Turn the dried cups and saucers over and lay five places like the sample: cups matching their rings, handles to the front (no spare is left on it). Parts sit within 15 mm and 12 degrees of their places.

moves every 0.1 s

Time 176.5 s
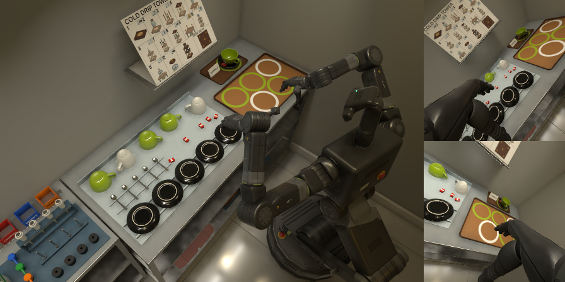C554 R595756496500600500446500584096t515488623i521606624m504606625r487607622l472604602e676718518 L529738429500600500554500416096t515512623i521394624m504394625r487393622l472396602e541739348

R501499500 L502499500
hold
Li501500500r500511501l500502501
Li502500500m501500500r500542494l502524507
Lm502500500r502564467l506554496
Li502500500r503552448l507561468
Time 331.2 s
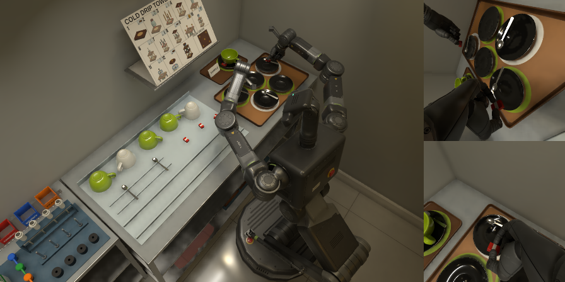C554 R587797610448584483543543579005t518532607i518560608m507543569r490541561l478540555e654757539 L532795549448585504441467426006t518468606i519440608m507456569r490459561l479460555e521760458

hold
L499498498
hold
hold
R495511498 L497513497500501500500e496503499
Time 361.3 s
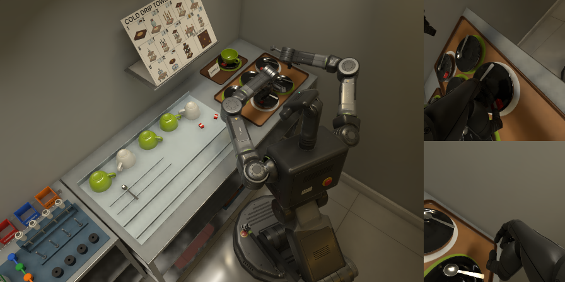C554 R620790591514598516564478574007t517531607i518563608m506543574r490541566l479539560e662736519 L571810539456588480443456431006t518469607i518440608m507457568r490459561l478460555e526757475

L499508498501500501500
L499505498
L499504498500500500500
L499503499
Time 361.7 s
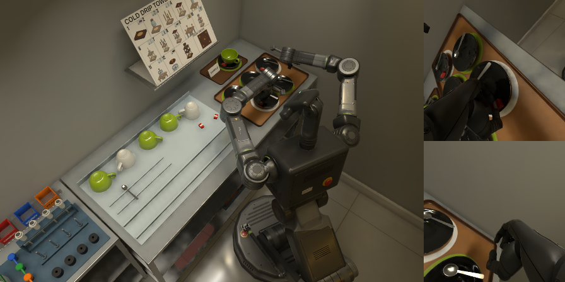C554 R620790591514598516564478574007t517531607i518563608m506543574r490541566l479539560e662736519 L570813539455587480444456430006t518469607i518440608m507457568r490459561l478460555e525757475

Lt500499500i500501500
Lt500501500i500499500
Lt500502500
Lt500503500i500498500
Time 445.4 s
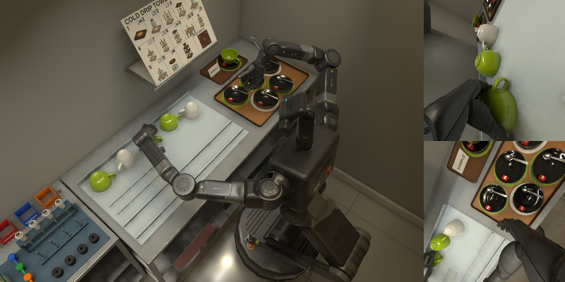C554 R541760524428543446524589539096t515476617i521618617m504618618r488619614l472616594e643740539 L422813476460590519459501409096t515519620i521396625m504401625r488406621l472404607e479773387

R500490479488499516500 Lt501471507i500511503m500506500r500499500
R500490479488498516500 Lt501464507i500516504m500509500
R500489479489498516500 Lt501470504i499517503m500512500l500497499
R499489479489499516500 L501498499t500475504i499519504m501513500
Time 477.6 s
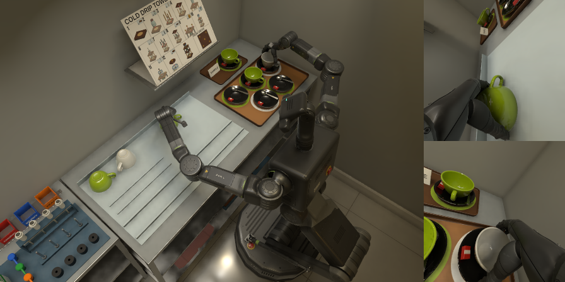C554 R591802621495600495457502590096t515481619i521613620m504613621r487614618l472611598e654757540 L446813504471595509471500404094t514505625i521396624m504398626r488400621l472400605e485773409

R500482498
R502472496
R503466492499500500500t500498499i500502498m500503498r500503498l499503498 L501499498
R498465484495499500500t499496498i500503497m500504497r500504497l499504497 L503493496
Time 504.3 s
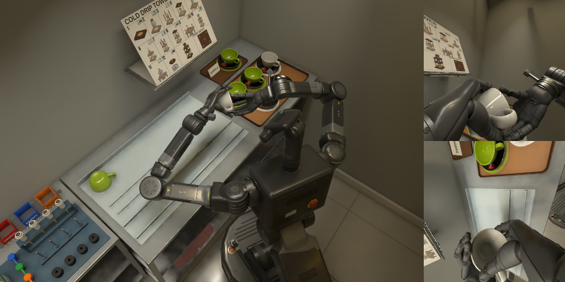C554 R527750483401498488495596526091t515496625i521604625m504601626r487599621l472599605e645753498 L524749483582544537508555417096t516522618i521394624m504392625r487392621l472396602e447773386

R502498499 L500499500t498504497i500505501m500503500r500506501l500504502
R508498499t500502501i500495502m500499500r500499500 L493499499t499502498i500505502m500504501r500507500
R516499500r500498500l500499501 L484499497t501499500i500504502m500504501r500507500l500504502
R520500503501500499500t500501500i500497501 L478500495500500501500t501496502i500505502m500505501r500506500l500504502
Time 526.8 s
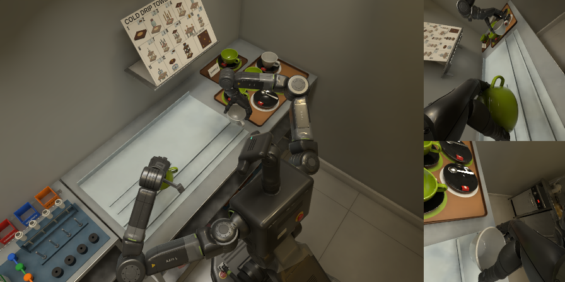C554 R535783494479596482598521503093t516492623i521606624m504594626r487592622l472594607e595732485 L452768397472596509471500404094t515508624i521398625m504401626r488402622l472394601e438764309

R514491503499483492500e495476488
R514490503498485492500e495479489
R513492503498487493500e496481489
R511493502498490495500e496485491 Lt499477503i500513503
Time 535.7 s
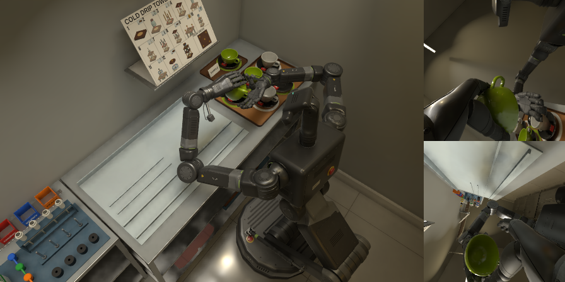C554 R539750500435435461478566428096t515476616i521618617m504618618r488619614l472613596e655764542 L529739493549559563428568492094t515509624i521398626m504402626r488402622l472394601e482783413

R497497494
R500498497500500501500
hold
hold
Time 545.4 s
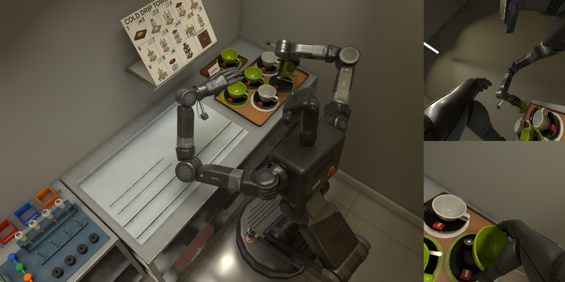C554 R607785578500600501572499569096t515490624i521608622m504603626r487599622l472600604e662731532 L523733490550560563428569492096t515524617i521383617m503382618r488382615l472385594e480778411

R498529501501501499500
R497529501
R498525501
R498521500
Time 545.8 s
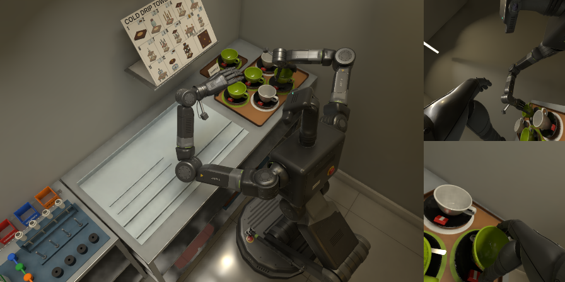C554 R606798580501600501573498569096t515490624i521608622m504603626r487599622l472600604e660735535 L523733490550560563428569492096t515524617i521383617m503382618r488382615l472385594e480778411

R499515499501500499500e496510505
R500509499e498509504
R500505499500500500500e500508503
R500504499e498504502
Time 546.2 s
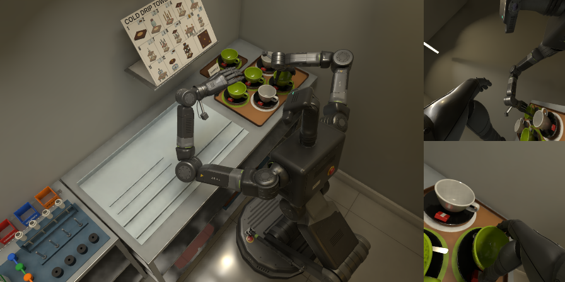C554 R606802580502600502573498569096t515490624i521608622m504603626r487599622l472600604e660739536 L523733490550560563428569492096t515524617i521383617m503382618r488382615l472385594e480778411

R500504498
R500503499t500518504i498490503m501490501
R500501499t500506501i499497501m500497500
Rt501500500i500501500m500501500r500501500
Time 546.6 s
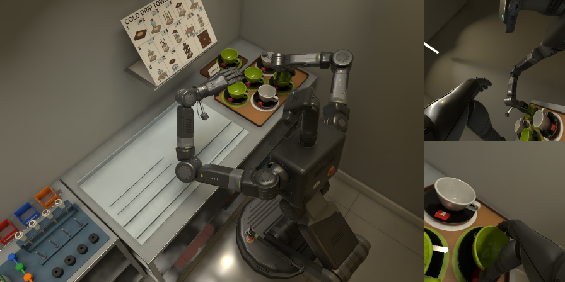C554 R606803580502600502573498569096t514486622i521609622m504603626r487599622l472600604e660739537 L523733490550560563428569492096t515524617i521383617m503382618r488382615l472385594e480778411

Rt500501500i500501499m500501500r500502500l500502499
Rt500501501i500501499m500502500r500503500l500503498
Rt500500501i500501498m500502499r500503500l500503498
Rt501497499i500506496m501506497r500507499l500505497
Rt501487493i500512492m500512493r500513495l501509494
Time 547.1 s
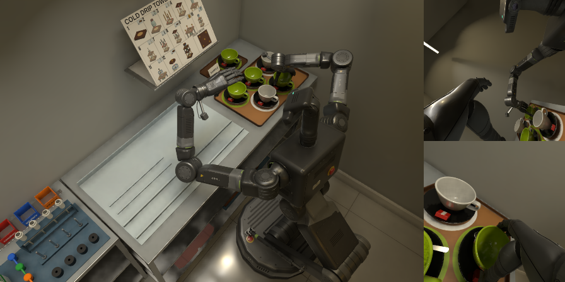C554 R605804580502600502573498569096t514486622i521612620m504607625r487604621l472604602e660739537 L523733490550560563428569492096t515524617i521383617m503382618r488382615l472385594e480778411

Rt500488493i500510494l500509494
Rt499494495i500505497r500510495
Rt500500499i500499501l500504497
Ri500497503
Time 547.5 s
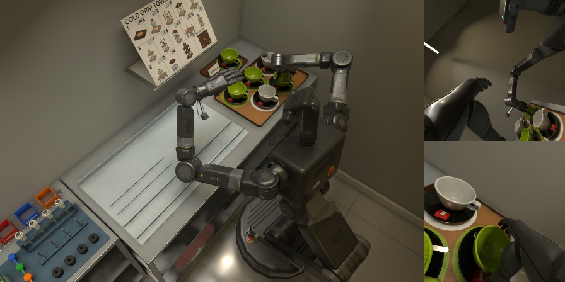C554 R606804580502600502573498569096t514476616i521621614m504617619r487617616l472613596e660739537 L523733490550560563428569492096t515524617i521383617m503382618r488382615l472385594e480778411

Ri500496503
Rl500501499
hold
hold
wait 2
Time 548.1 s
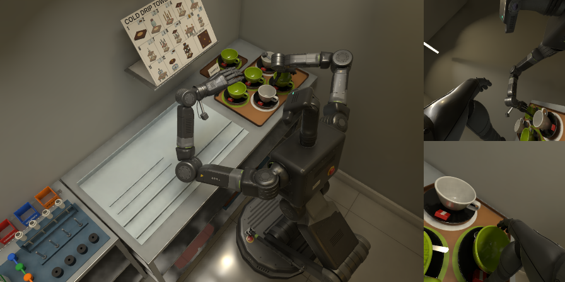C554 R606804580502600502573498569096t515476616i521617617m504618619r487618615l472613596e660739537 L523733490550560563428569492096t515524617i521383617m503382618r488382615l472385594e480778411

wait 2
R500498499
R500492499
R501483498
R502474496
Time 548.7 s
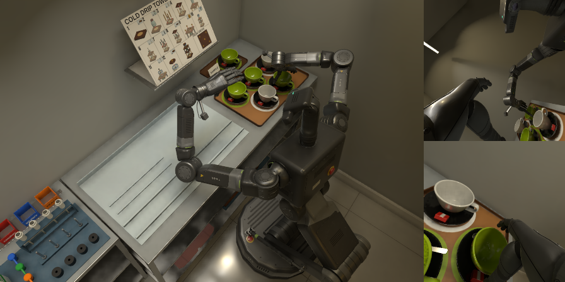C554 R606800580502600502573498569096t515476616i521617617m504618619r487618615l472613596e660738536 L523733490550560563428569492096t515524617i521383617m503382618r488382615l472385594e480778411

R503467495
R497462493
R488461490
R476462488
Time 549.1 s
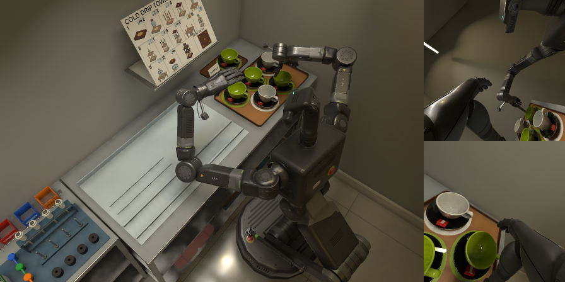C554 R603785576502600502573498568096t515476616i521617617m504618619r487618615l472613596e660734535 L523733490550560563428568492096t515524617i521383617m503382618r488382615l472385594e480778411

R468464487e468477497
R463464486
R464465486
R473473489
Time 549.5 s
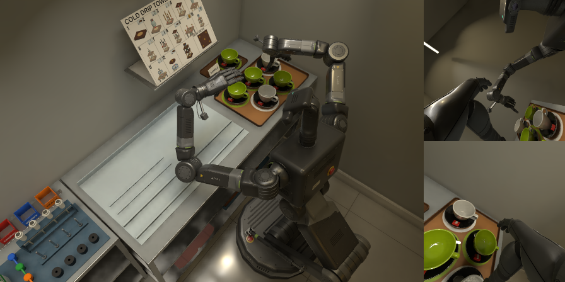C554 R588770571502600502573497569096t515476616i521617617m504618619r487618615l472613596e647725533 L523733490550560563428569492096t515524617i521383617m503382618r488382615l472385594e480778411

R482481493
R491490496
hold
hold
hold
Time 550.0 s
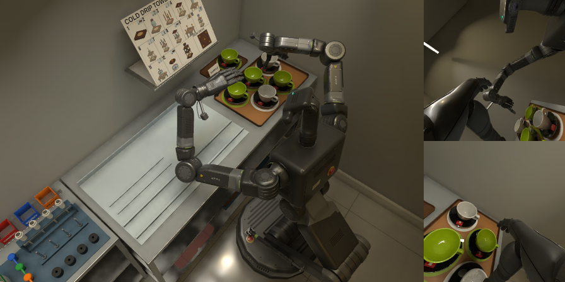C554 R585767570502600502573498569096t515476616i521617617m504618619r487618615l472613596e642722531 L523733490550560563428569492096t515524617i521383617m503382618r488382615l472385594e480778411

hold
hold
R501499500
R501500500
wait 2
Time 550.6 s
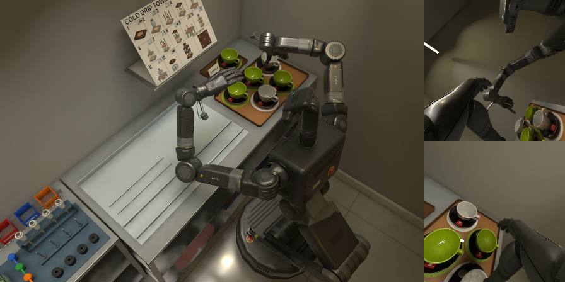C554 R585767570502600502573498569096t515476616i521617617m504618619r487618615l472613596e642722532 L523733490550560563428569492096t515524617i521383617m503382618r488382615l472385594e480778411

hold
hold
hold
hold
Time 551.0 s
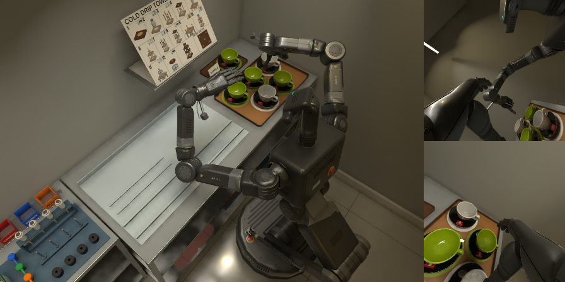C554 R585768570502600502573498569096t515476616i521617617m504618619r487618615l472613596e642722532 L523733490550560563428569492096t515524617i521383617m503382618r488382615l472385594e480778411

hold
hold
hold
hold
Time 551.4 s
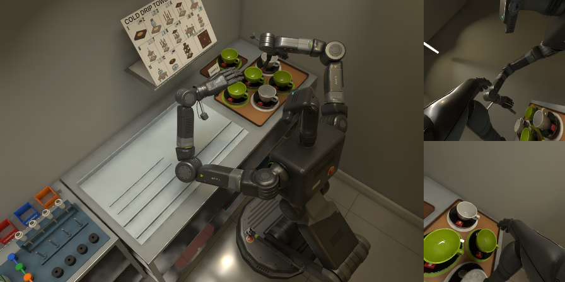C554 R585768570502600502573498569096t515476616i521617617m504618619r487618615l472613596e642722532 L523733490550560563428569492096t515524617i521383617m503382618r488382615l472385594e480778411

done
